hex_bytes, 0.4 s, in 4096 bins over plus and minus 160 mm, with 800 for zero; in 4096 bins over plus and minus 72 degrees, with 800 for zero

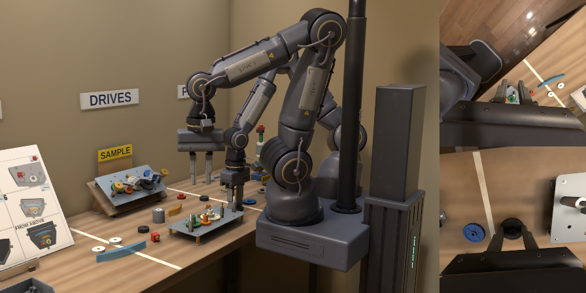R 53 503 1516, 1 100 0, -60 0 -80, 38. L -45 303 1101, 0 100 1, -99 0 -10, 23. Camera 524, 0 20 98, 100 0 0

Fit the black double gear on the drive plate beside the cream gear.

8017FF8007F97F7800FFF800800800800800800CAD
